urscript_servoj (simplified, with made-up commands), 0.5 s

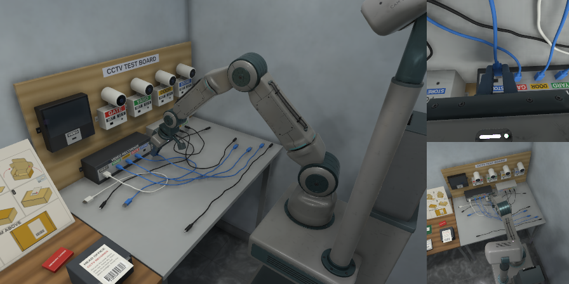R joints -11 38 -4 97 6 15 -3, 703 87 58, 50 5 -86, -10 99 0, 14. Torso joints 422. Base. Camera -84 785 717, 49 -71 -51, -81 -59 3
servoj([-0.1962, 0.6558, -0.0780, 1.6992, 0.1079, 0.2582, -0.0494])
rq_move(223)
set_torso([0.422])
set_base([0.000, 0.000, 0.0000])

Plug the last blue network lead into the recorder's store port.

servoj([-0.2548, 0.7354, -0.1600, 1.5968, 0.1161, 0.2831, 0.0320])
rq_move(255)
set_base([0.000, 0.000, 0.0004])
